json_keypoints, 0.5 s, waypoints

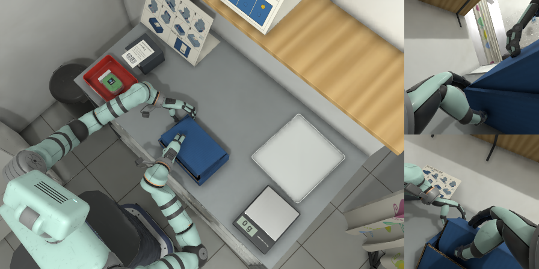R 495 57 105, 37 42 -83, 91 0 40, 52, tips 14 6 105, 18 68 105, 4 73 106. L 600 111 47, 0 -64 -76, -77 49 -41, 48, tips 13 -9 104, 17 -70 105, 3 -69 105. Base. Camera 305 -369 1511, 19 25 -95, 73 -68 -3
{"right": {"points": [451.5, 6.3, 204.1, 462.6, 56.9, 90.1, 528.2, 57.1, 119.1], "thumb": [13.7, 6.2, 104.7], "index": [17.7, 68.5, 105.4], "middle": [3.7, 72.5, 105.6]}, "left": {"points": [601.0, 188.3, 138.5, 574.4, 127.6, 32.7, 626.6, 94.1, 60.8], "thumb": [13.0, -8.8, 103.9], "index": [17.4, -69.9, 105.2], "middle": [3.3, -69.2, 105.1]}, "base": [0.0, 0.0, 0.000]}

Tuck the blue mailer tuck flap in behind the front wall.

{"right": {"points": [454.3, 5.2, 222.6, 428.3, 55.5, 109.7, 506.0, 56.3, 119.4], "thumb": [13.6, 3.8, 104.7], "index": [17.7, 73.6, 105.4], "middle": [4.1, 75.6, 105.8]}, "left": {"points": [585.8, 225.0, 207.5, 570.6, 171.5, 98.2, 612.5, 148.6, 115.4], "thumb": [13.0, -22.8, 103.0], "index": [17.6, -60.0, 104.2], "middle": [3.3, -62.4, 104.2]}, "base": [-0.1, 0.4, 0.000]}
